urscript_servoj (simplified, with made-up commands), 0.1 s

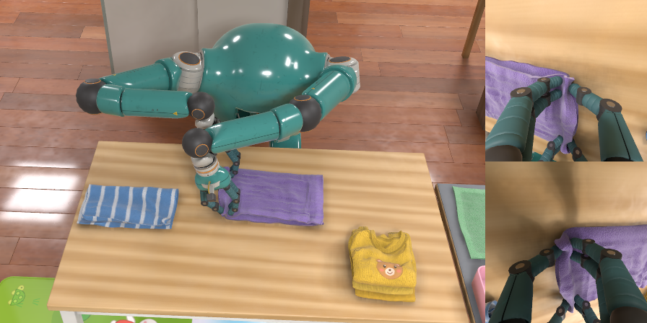R joints 127 78 -67 130 110 -78 -6, 411 -96 801, 1 28 -96, 0 96 28, 10, tips 0 -15 145, 12 14 147, -12 12 147. L joints 145 13 -87 48 -78 106 -25, 552 -92 801, 0 29 -96, 0 -96 -29, 9, tips 0 13 146, 12 -13 147, -12 -14 147. Torso joints 220. Base. Camera 1650 -30 1993, -73 -1 -68, -4 100 2
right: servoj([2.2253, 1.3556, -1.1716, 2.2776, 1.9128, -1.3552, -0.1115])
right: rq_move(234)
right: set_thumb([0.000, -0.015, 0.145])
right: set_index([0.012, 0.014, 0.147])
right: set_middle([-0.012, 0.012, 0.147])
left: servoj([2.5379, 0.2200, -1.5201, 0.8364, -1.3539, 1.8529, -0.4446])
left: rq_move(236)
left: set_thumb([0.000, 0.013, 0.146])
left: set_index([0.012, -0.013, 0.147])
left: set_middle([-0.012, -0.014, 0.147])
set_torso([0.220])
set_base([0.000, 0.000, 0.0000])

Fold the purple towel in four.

right: servoj([2.2172, 1.3589, -1.1689, 2.2814, 1.9084, -1.3396, -0.1137])
right: rq_move(255)
right: set_thumb([0.000, -0.010, 0.145])
right: set_index([0.012, 0.008, 0.147])
right: set_middle([-0.012, 0.006, 0.147])
left: servoj([2.5391, 0.2140, -1.5257, 0.8294, -1.3565, 1.8611, -0.4477])
left: rq_move(255)
left: set_thumb([0.000, 0.008, 0.146])
left: set_index([0.012, -0.008, 0.147])
left: set_middle([-0.012, -0.007, 0.147])
set_base([0.000, 0.000, 0.0001])
